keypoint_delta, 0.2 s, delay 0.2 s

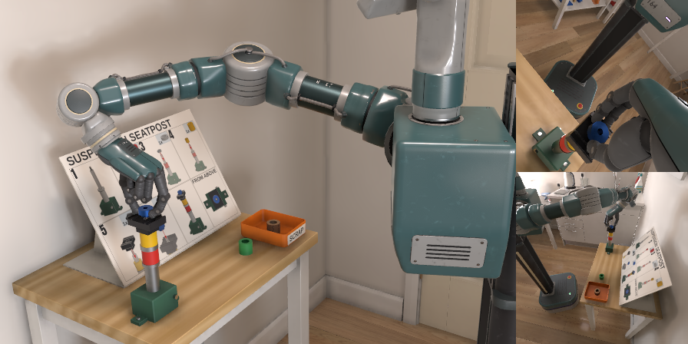R -222 488 1104, -1 100 1, 97 1 -26, 20, tips 15 29 124, 24 63 125, 6 64 125, -10 43 56, -22 41 51. Base. Camera 1469, -1 36 93, 100 3 0

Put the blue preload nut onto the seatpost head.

R498502500521501507479500492t501514496i499491497m500494498r500499500l501500501
